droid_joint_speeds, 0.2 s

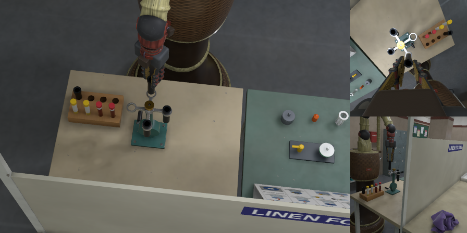R joints -13 5 35 100 0 39 22, 516 117 318, 0 0 -100, -15 -99 0, 26. Torso joints 411. Camera 1308 532 1908, -40 -16 -90, -45 89 4

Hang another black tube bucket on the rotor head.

[0.03, 0.03, 0.04, 0.01, 0.06, -0.08, -0.08, 0.87, 0.000]
